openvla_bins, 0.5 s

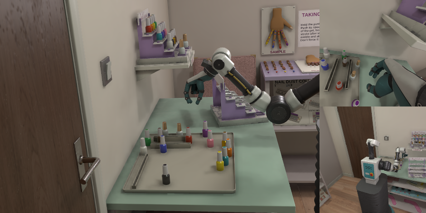R 146 -24 1744, -8 99 14, -80 -15 58, 23, tips 15 28 124, 24 66 125, 6 66 125, -10 40 66, -21 39 60. Base. Camera 691, -8 -95 -31

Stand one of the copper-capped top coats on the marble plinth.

47 156 131 117 176 153 62 128 128 128 128 128 128 128 128 128 128 128 128 128 128 128 128 128 128
